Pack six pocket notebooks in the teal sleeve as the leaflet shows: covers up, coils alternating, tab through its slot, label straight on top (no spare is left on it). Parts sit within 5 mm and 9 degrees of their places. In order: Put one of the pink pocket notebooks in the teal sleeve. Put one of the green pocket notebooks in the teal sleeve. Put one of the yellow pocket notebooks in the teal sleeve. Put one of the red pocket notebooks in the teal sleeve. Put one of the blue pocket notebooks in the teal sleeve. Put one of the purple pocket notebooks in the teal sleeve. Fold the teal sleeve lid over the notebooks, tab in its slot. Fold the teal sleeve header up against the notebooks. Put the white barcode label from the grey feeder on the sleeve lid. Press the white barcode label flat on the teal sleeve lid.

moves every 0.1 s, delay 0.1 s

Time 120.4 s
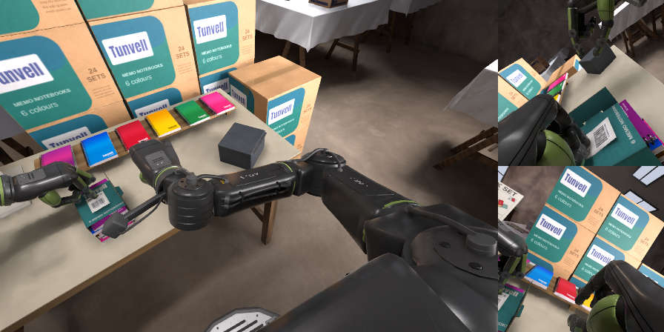C548 R445597328455579542457439567006t515532624i516562626m506544574r490540566l479539559e544595324 L408613322525594524433535435000t521456580i517453624m506456574r490460566l478461560e377578223

hold
L503497498
L506494496i500499500
L508494493e497494494
L510497491i500501500
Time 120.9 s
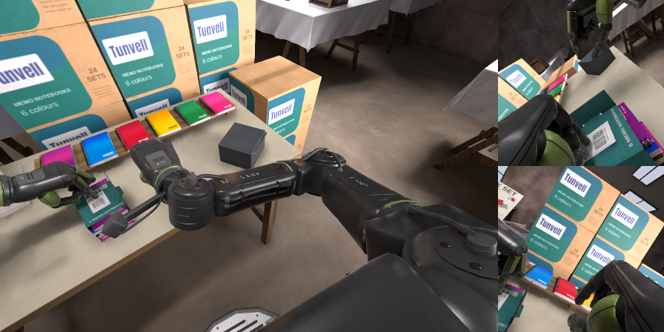C548 R445597328456579543457440567006t515532624i516562626m506544574r490540566l479539559e544595324 L409612321525594524433535435000t521456580i517452624m506456574r490460566l478461560e377578222

R501499499 L507502494i500498501
L503505498i500499500
L501503500
hold
L503497497i499498501
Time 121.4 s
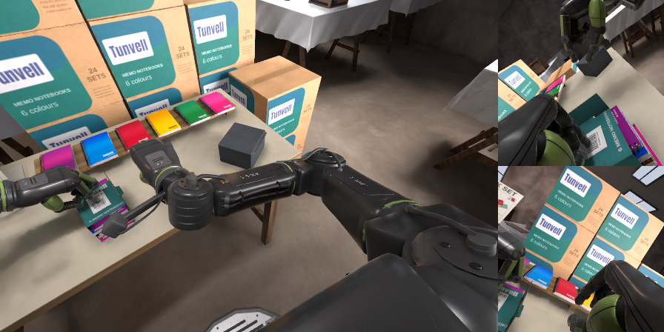C548 R445597328455579543457439567006t515532624i516562626m506544574r490540566l479539559e544595324 L411613319525594524433535435000t521456580i518454624m506456574r490460566l478461560e377577220

L505494495
L508494493
L510497491
L507502493i500499500
L504505497
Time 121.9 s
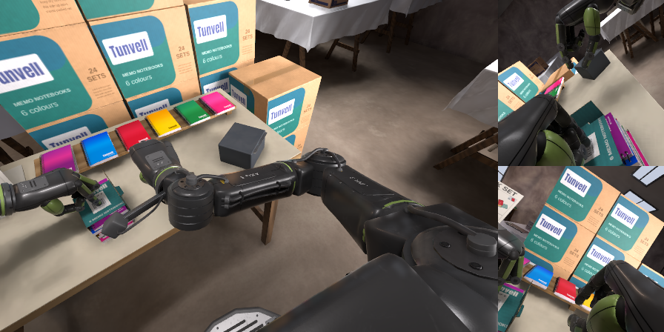C548 R445597328455579543457439567006t515532624i516562626m506544574r490540566l479539559e544595324 L414612316525594524433535435000t521456580i517453624m506456574r490460566l478461560e376576217

hold
L501499500i500498501
L501489500
L499478500
L490473500
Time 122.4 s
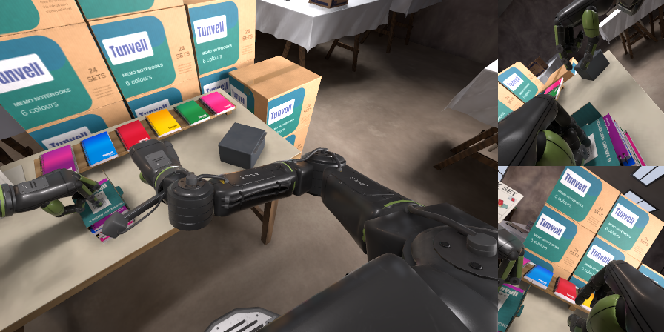C548 R445597328456579543457440567006t515532624i516562626m506544574r490540566l479539559e544595324 L414610316525594524432535435000t521456580i518453624m506456574r490460566l478461560e376576217

L479475499
L466479500
L459484500e499493503
L465488500e499493506
L476491500e499494506
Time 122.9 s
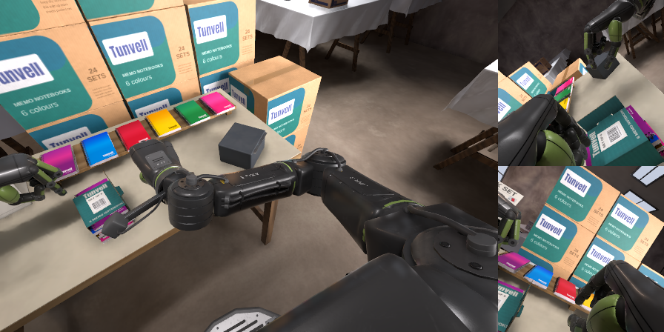C548 R445597328455579543457439567006t515532624i516562626m506544574r490540566l479539559e544595324 L398599316525594525433535435000t521456580i518452625m506456574r490460566l478461560e375572217

L489495500e500498504
hold
hold
hold
hold
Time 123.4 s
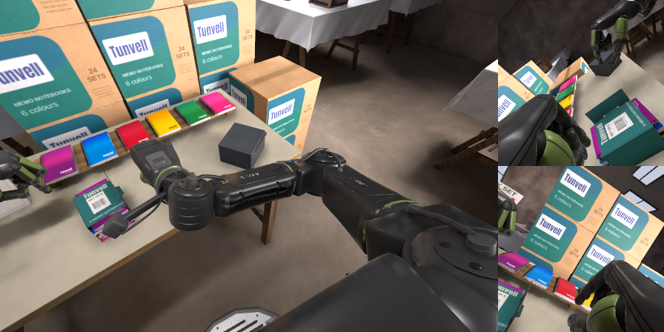C548 R445597328455579543457439567006t515532624i516562626m506544574r490540566l479539559e544595324 L393598316525594524432535435000t521456580i518452625m506456574r490460566l478461560e375571219

hold
hold
hold
hold
hold
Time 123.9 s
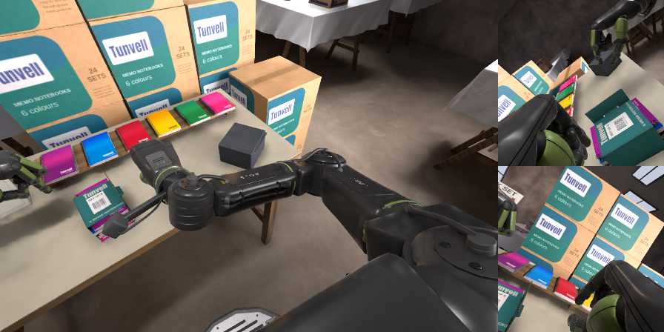C548 R445597328456579543457440567006t515532624i516562626m506544574r490540566l479539559e544595324 L393598316525594524432535435000t521456580i518452625m506456574r490460566l478461560e375570219

done
